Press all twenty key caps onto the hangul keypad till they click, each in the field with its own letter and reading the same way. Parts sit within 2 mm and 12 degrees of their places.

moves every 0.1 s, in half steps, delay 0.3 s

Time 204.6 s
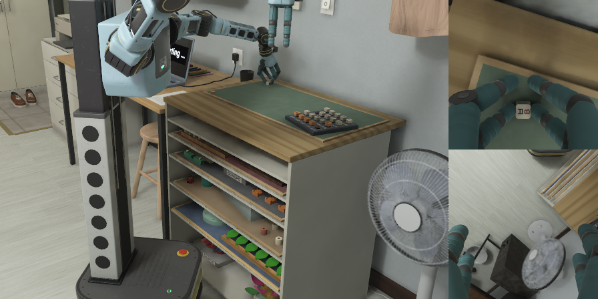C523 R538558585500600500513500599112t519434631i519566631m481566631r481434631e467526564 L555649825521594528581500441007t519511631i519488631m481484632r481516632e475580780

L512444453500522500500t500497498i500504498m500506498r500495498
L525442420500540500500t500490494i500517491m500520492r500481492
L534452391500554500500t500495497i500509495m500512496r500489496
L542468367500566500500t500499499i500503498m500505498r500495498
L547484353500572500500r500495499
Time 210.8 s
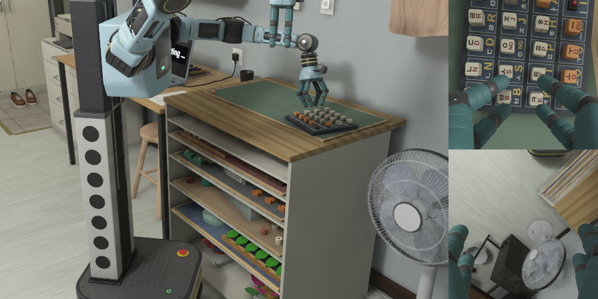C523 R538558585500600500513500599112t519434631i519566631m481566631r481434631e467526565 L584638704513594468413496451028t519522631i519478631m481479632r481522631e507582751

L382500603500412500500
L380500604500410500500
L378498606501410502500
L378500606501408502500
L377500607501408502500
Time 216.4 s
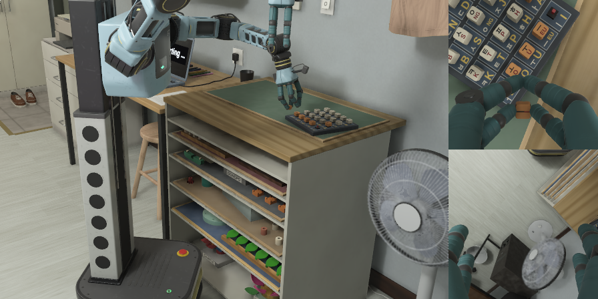C523 R538558585500600500513500599112t519434631i519566631m481566631r481434631e467526564 L567637688527594481442500419000t519506630i519493630m481485631r481515631e501580760

L558502421498548497500
L540516446498534497500
L527530465501522497500
R497498502 L513526484501512497500
L505516497
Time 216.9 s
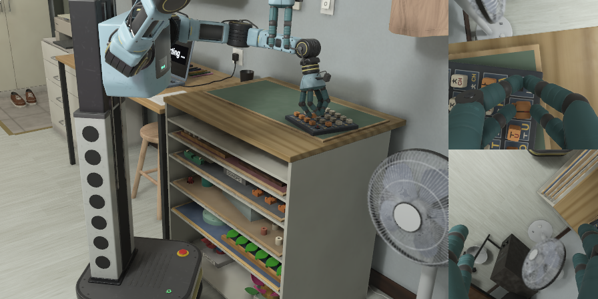C523 R538558584500600500513500599112t519434631i519566631m481566631r481434631e467526564 L583637665515594470412499453000t519506630i519493630m481485631r481515631e515582734

hold
L499500503
hold
hold
hold
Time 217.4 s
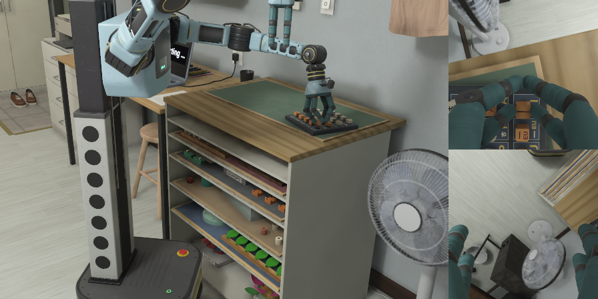C523 R538558584500600500513500599112t519434631i519566631m481566631r481434631e467526564 L585641662513594469408500460000t519506630i519493630m481485631r481515631e516584725

hold
hold
L498498504
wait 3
L497504502
L497510502500498500500
L497516502
L498516501
hold
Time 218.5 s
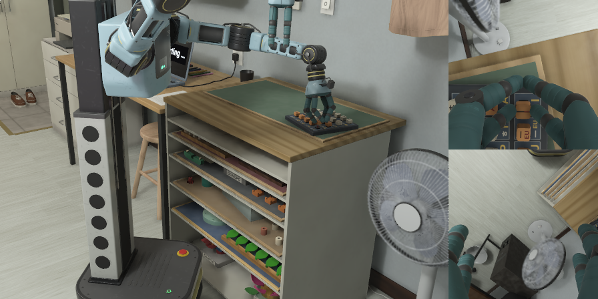C523 R538558584500600500513500599112t519434631i519566631m481566631r481434631e467526564 L585642662514594469408500460000t519506630i519493630m481485631r481515631e516584725

L496504501
hold
hold
hold
L498498501497500499500t500500499i500501499m500504499r500496499
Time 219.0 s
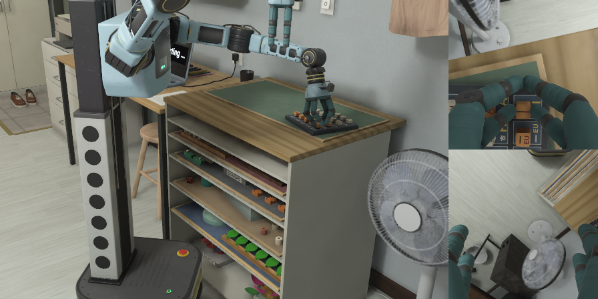C523 R538558584500600500513500599112t519434631i519566631m481566631r481434631e467526564 L585644662514594469409500459000t519506630i519493630m481485631r481515631e516586725

L498498501496500498500t500506500i500495500m500499499r500500499
L498498501499500498500t500513501i500488501m500495500r500505500
Lt500514501i500486501m500494500r500507500
L498496501503500501500m500494501
L497492499t500505500
L496484501i500497500m500498500
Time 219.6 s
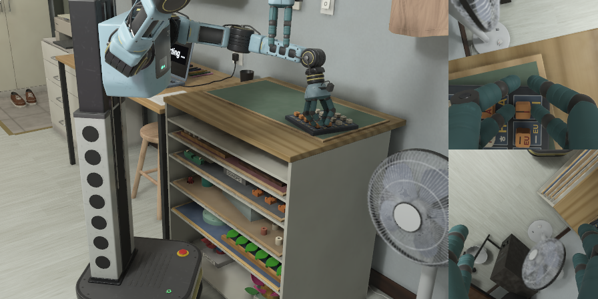C523 R538558585500600500513500599112t519434631i519566631m481566631r481434631e467526564 L585644662514594468409500459011t519514631i519487631m481482631r481517631e516586726

L492476498
L477478494
L465488488
L468502488
L480514492
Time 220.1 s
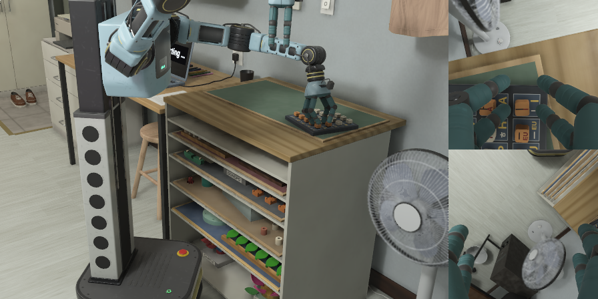C523 R538558584500600500513500599112t519434631i519566631m481566631r481434631e467526564 L585642662514594469409500459027t519522631i519478631m481478631r481522631e516585726

L491522497
L494524499
L496522501
hold
Lm500501502
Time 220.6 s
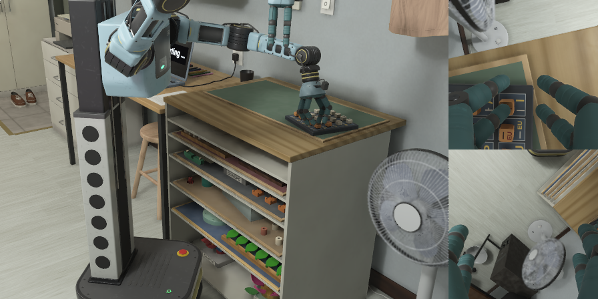C523 R538558585500600500513500599112t519434631i519566631m481566631r481434631e467526564 L580642660515594469409501459027t519522631i519478631m481477630r481522631e515585729

hold
hold
L496502501m500501503
L499488503496500505500
L518480509496500508500
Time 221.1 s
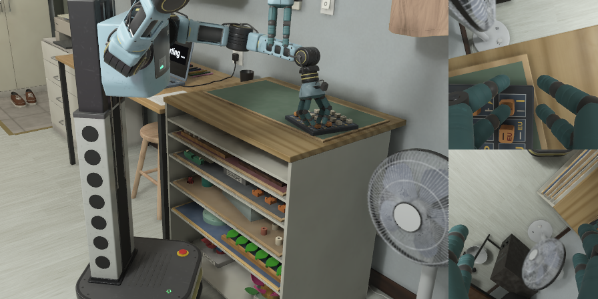C523 R537558584500600500513500599112t519434631i519566631m481566631r481434631e467526565 L580643660516594470409502460027t519522631i519478631m481478630r481522631e515585728

L539478517492500510500
L549484522494500512500m500500499
L547494523495500511500
L533508516497500507500
L517518510
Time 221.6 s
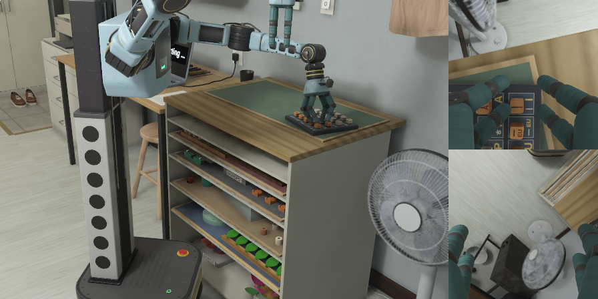C523 R538558585500600500513500599112t519434631i519566631m481566631r481434631e467526565 L585640662511594468409497460027t519522631i519478631m481479633r481522631e516584726

L505526507
L498530504
L495528503m500498501
hold
L495526503498498504500m500497502
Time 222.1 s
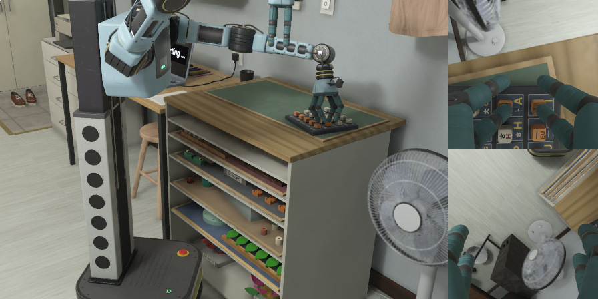C523 R538558584500600500513500599112t519434631i519566631m481566631r481434631e467526564 L591642664507594466409493460027t519522631i519478631m481480630r481522631e517584715

Lm500496503
L495524503
Lm500494505
hold
L495520503t500506500i500494500m500486505r500506500
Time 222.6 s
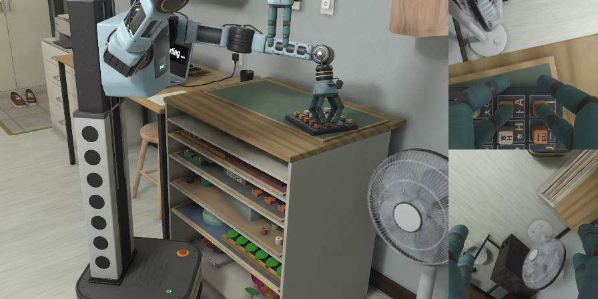C523 R537558584500600500513500599112t519434631i519566631m481566631r481434631e468526565 L591642664509594467409494460027t519522631i519478631m481481628r481522631e516584713

L495508503t500516500i500484500m500473504r500516500
L493492505m500469503r500515500
L486478507498500501500m500466502
L476464511m500468500
L458448517501500497500m500494499
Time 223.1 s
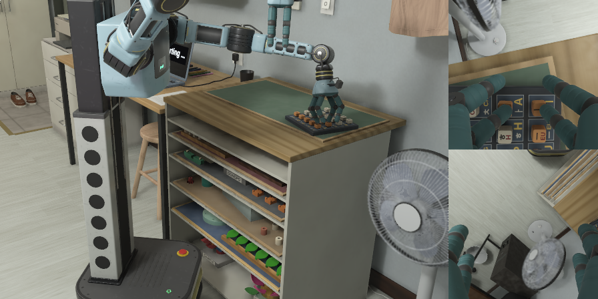C523 R537558584500600500513500599112t519434631i519566631m481566631r481434631e468526565 L591642664508594467409493460045t519531631i519470632m481478630r481530631e516584713

L441434521501500494500m500509499
L431426523501500494500m500513499
L428424523501500494500m500510499
L437432521501500494500
L448444516502500496500
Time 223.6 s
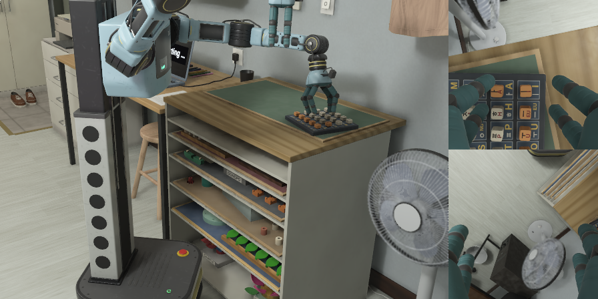C523 R538558585500600500513500599112t519434631i519566631m481566631r481434631e467526564 L584632667510594467409496459059t519538631i519463631m481454632r481538631e516581728

L462458512
L474470508502502499500
L485484506
hold
hold
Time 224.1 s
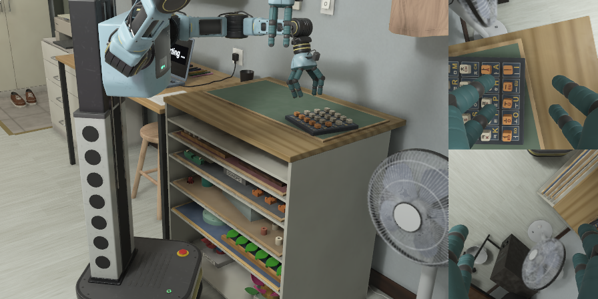C523 R538558585500600500513500599112t519434631i519566631m481566631r481434631e467526564 L573620671514594469409500459059t519538631i519462631m481461631r481538631e512576743

hold
hold
hold
hold
hold
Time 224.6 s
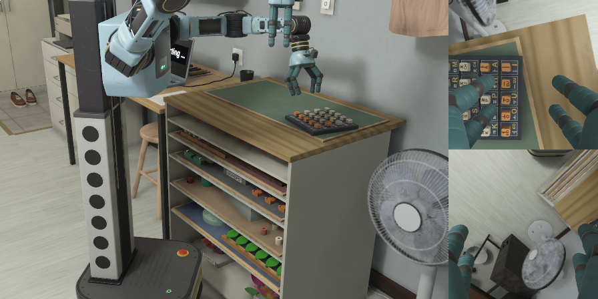C523 R538558585500600500513500599112t519434631i519566631m481566631r481434631e467526564 L571618671514594469408500460059t519538631i519462631m481461631r481538631e511576744

hold
hold
hold
hold
hold
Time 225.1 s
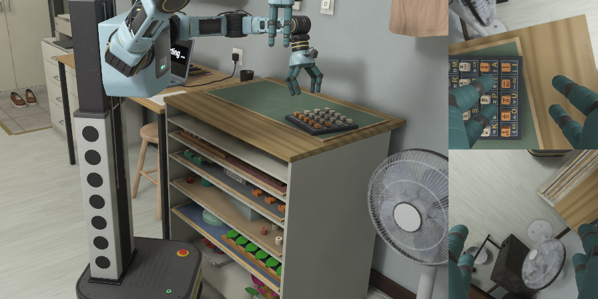C523 R538558585500600500513500599112t519434631i519566631m481566631r481434631e467526564 L571618671514594469408500460059t519538631i519462631m481461631r481538631e511576744

done
